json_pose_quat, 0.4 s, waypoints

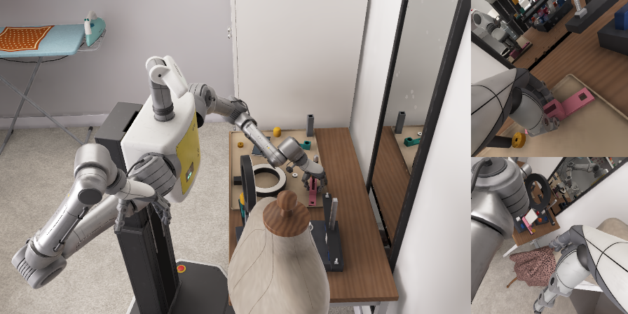R 130 -427 571, -3 -23 -97, 76 63 -17, 104, tips 9 -10 133, 25 112 135, 7 113 135, -11 113 131. L 535 328 32, 0 0 -100, -100 -7 0, 24, tips 15 -29 134, 25 -70 135, 6 -70 135, -11 -44 68. Base. Camera 588 -1190 1515, -19 73 -65, 98 22 -4
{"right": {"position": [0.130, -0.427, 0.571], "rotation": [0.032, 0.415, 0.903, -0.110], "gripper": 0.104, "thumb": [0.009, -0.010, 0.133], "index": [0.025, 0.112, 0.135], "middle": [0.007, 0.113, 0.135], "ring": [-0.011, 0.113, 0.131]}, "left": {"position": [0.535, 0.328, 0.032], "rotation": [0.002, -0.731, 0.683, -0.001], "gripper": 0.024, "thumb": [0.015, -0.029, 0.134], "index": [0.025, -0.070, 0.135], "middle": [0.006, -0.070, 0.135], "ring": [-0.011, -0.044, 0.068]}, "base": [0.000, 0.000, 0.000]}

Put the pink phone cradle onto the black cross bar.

{"left": {"position": [0.532, 0.323, 0.059], "rotation": [0.002, -0.703, 0.711, -0.001], "gripper": 0.010, "thumb": [0.017, -0.051, 0.127], "index": [0.024, -0.058, 0.132], "middle": [0.006, -0.060, 0.131], "ring": [-0.011, -0.045, 0.063]}}
